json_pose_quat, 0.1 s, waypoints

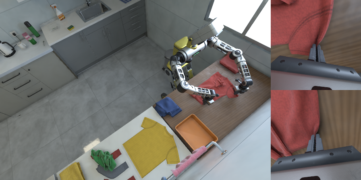R 480 -159 14, 0 0 -100, 99 -14 0, 4. L 589 168 14, 1 1 -100, 56 83 1, 4. Base. Camera 651 -923 1345, -49 18 -86, 55 82 -14
{"right": {"position": [0.480, -0.159, 0.014], "rotation": [0.000, 0.754, 0.657, 0.001], "gripper": 0.004}, "left": {"position": [0.589, 0.168, 0.014], "rotation": [0.002, 0.291, 0.957, 0.004], "gripper": 0.004}, "base": [0.000, 0.000, 0.000]}

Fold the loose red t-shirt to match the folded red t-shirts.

{"right": {"position": [0.479, -0.160, 0.010], "rotation": [0.000, 0.750, 0.661, 0.000], "gripper": 0.007}, "left": {"position": [0.587, 0.168, 0.010], "rotation": [0.003, 0.290, 0.957, 0.001], "gripper": 0.006}, "base": [0.001, 0.000, 0.000]}
